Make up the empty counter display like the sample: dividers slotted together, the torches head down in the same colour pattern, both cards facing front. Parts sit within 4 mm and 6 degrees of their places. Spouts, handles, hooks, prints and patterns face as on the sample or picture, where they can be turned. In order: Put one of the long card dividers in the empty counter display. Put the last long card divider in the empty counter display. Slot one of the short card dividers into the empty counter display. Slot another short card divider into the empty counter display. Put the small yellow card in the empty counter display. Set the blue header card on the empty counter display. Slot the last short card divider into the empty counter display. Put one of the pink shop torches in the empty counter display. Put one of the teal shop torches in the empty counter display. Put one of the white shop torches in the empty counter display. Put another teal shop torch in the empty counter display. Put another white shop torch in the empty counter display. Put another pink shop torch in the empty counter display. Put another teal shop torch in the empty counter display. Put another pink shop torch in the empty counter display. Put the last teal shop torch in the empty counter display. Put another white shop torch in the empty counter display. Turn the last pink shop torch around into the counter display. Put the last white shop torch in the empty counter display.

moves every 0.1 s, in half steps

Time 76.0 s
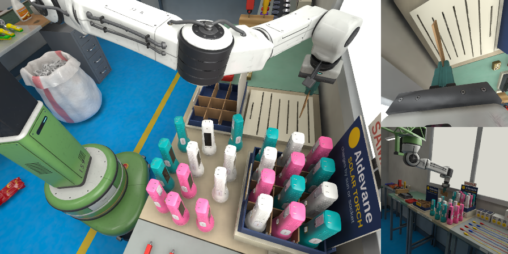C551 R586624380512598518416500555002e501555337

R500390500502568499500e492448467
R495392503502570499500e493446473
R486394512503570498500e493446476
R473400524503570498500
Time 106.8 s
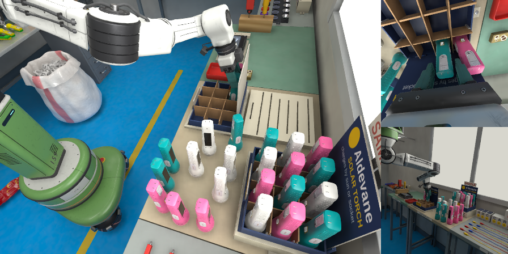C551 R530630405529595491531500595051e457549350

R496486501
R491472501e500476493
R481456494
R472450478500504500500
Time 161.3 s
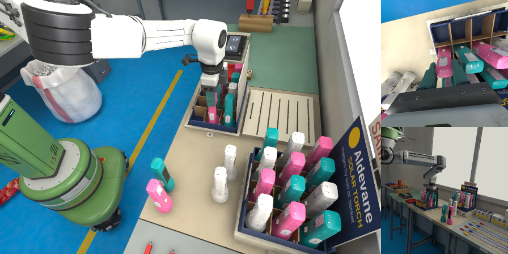C551 R506630381500600500531500595038e444536332

hold
hold
hold
hold
hold
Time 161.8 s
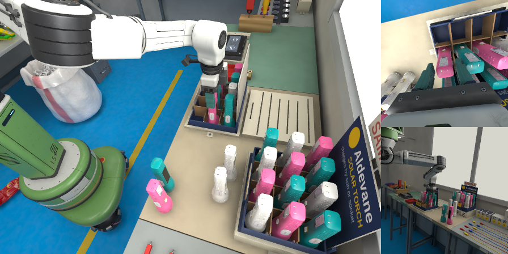C551 R506630381500600500531500595051e444537332

R498490501
R498476501
R498460497500500500497
R495450493e493466493
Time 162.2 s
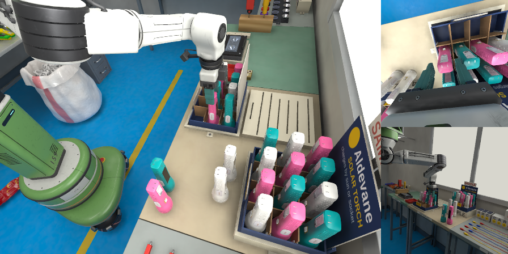C551 R506624381500600500531500595051e444534331

R484454477500494500500e480464482
R466472451500484500500e458468464
R451490429500466500500
R445496421500446500500
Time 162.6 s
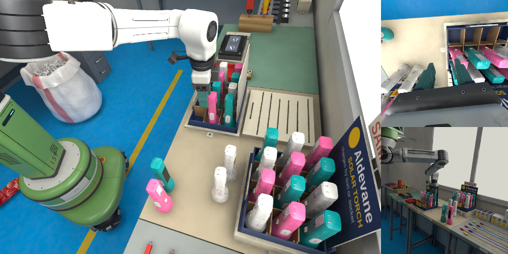C551 R500619372500600500518500598048e435527324

R445500421500434500500
R445500421499432503500e433480459
R446500423498430501500e434476465
R446500423500430500500
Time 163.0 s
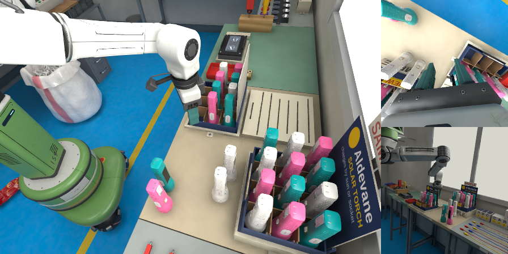C551 R488619355500600500469500595048e421524315

R445500421500430500500
R446498423498430501500
R446500423498430501500e435478480
R446500423501430502500
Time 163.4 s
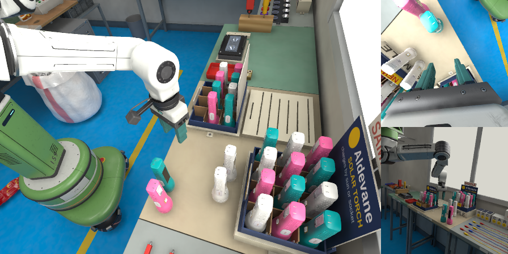C551 R475619336500600500422500563048e406521309

R445500421501436502500
R445500421500444500500
R452500431497460499500
R466500451498480501500e463486496
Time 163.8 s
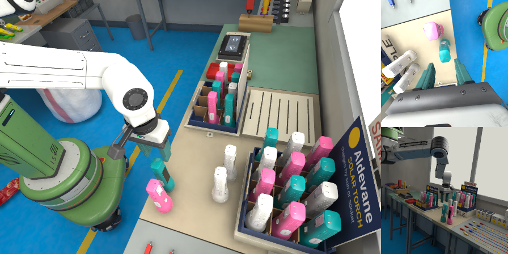C551 R465619321500600500405500532048e392519306

R482500474500494500500
R493498490
hold
hold
hold
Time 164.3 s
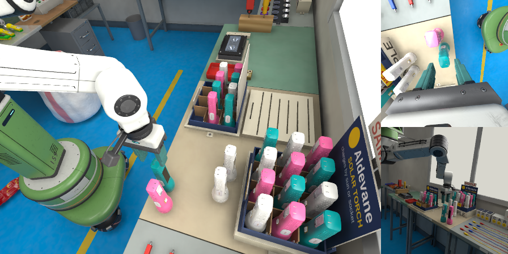C551 R463619319500600500405500531048e389517306

R503510501
R503524501
R501540502500502500500
R501548502
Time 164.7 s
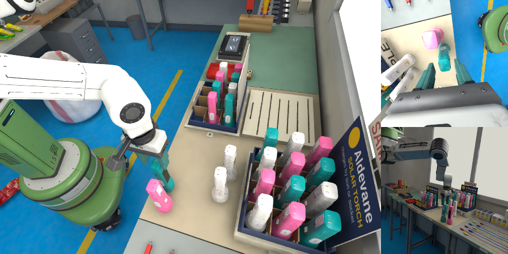C551 R463625319500600500405500532048e390521306

R501542502
R500528500500500500460
R500514500500500500460
R500506500500500500460
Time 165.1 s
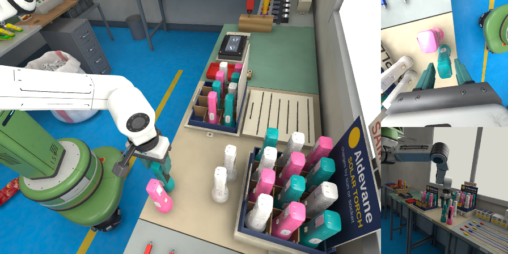C551 R464631319500600500405500532048e392526305

R500502500
hold
R500500500500500500460
R500498500500500500465
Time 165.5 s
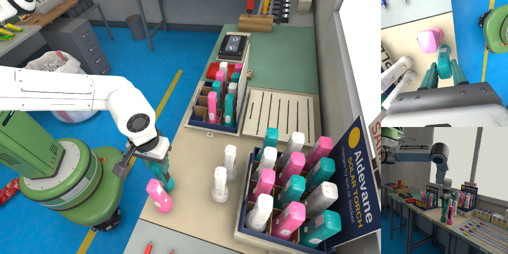C551 R464631319500600500405500532034e392527305

hold
hold
R498484501
R498466501e497472502
R501436504e495446506
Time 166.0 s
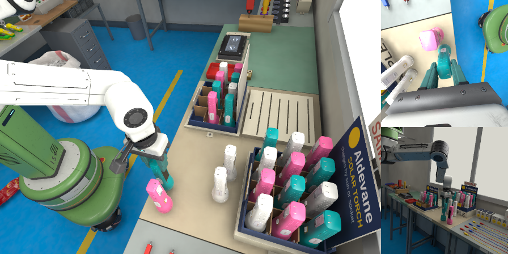C551 R464626319500600500405500532034e391524305

R505416511
R515418539
R526436565
R535464590
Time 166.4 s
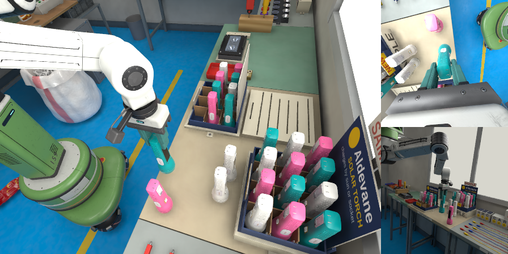C551 R467612327500600500405500532034e393513308

R538486600e565492516
R540498606e574500519
R541498605e576506523
R541500605e579510526
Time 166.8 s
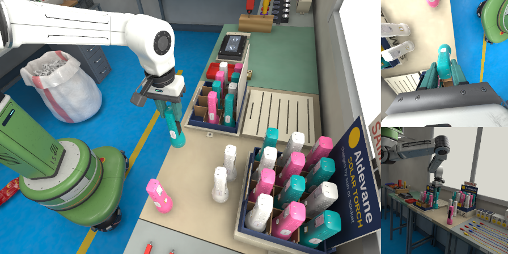C551 R476610351500600500405500532034e408512312

R541500605e583512532
R541498605e581510536
R541498605e584514544
R541498605e582514548
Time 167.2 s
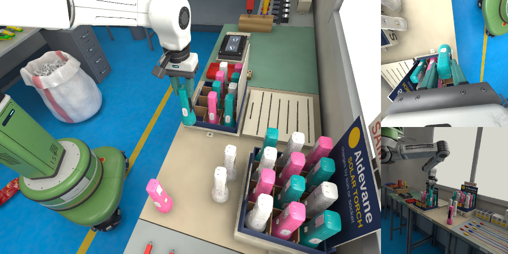C551 R485610374500600500405500532034e425515319

R540500606e581516554
R540498606e577514559
R541498605e577516566
R541498605e572516569
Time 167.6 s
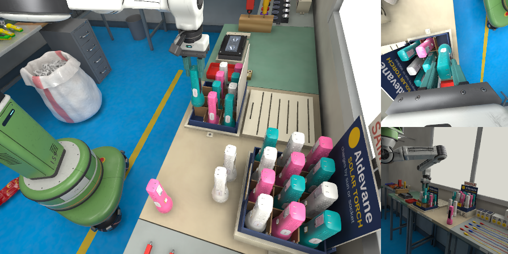C551 R494610397499600500405500532034e442518332

R541500605502498499500e568518574
R540500604e562518576
R540498604e559516581
R537502596e551516581
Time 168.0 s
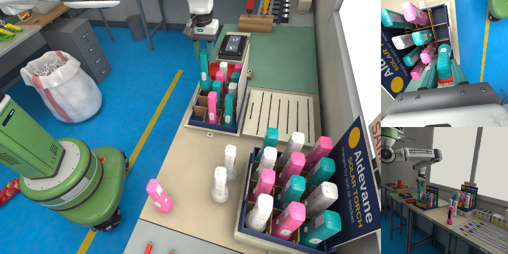C551 R502610419500600500405500531034e456522349

R530506582e541514574
R518512551e525516546
R509516523
R503512505
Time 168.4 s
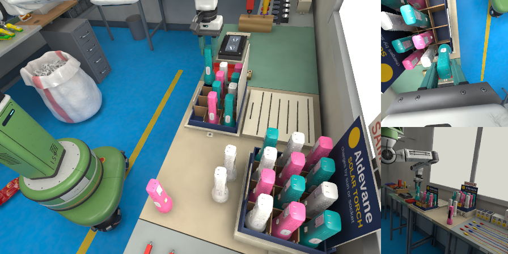C551 R506613428500600500405500531034e462525359

hold
hold
hold
R498504501
R497510502
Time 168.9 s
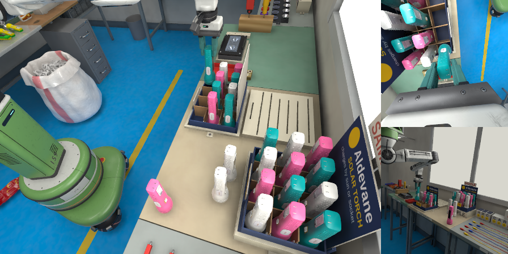C551 R506613428500600500405500531034e462526360

R498516501
R500522500
R500532500
R501538497
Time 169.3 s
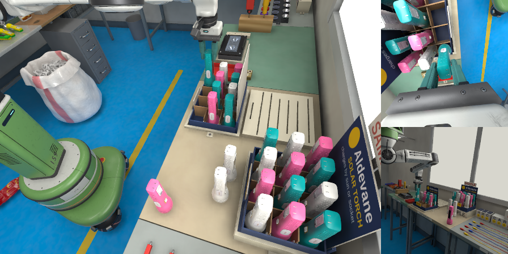C551 R506619428500600500405500531034e463529360

R501542497
R500542500e505522507
R498536501
R500526500
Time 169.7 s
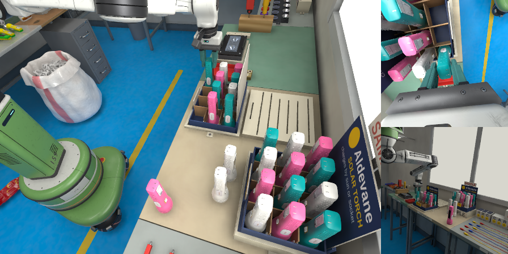C551 R506626428500600500405500531034e464534361

R499518498
R500508500
R500502500
hold
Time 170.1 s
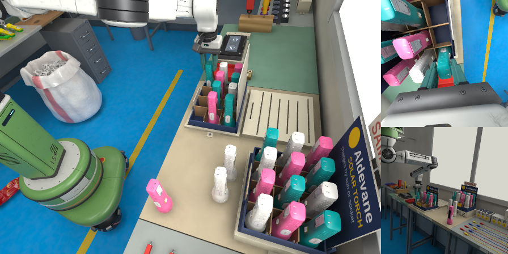C551 R506630428500600500405500531034e464536361

hold
R500500500500500500513
hold
hold
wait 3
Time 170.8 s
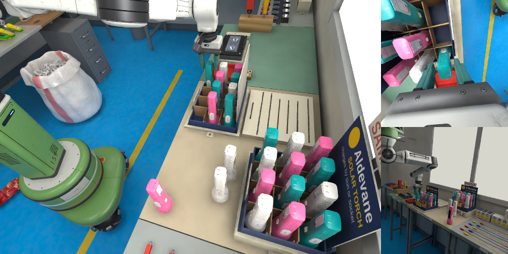C551 R506630428500600500405500531047e464536361

R498490501
R498476501
R500462490
R502452472
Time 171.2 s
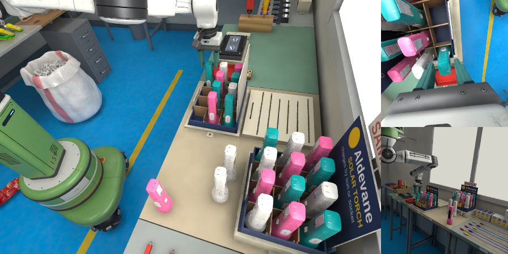C551 R506626428500600500405500531047e463534360

R504456446500508500505e480462460
R508470417500518500500
R508486395498534501500
R509494387500550500500e458488432
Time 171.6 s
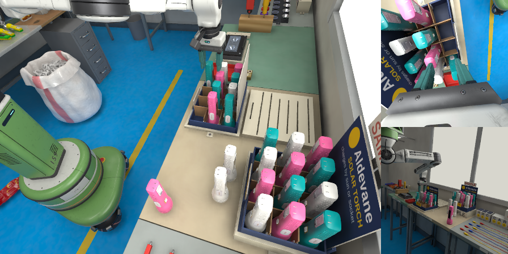C551 R507619411500600500410500544052e457528349

R509500387500560500500e461494440
R510500388500562500500e459494444
R509500389500562500500e461496451
R509500389500562500500e461500454
